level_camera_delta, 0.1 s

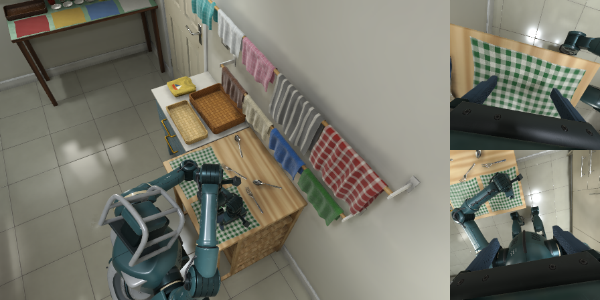R -15 988 475, 0 100 0, 48 0 -88, 110. L 86 1456 609, 0 100 0, -87 1 -49, 110. Base. Camera 1510, 3 81 59, 100 -3 0

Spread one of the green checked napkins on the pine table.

R500500500 L501500500500501500500 B500500500
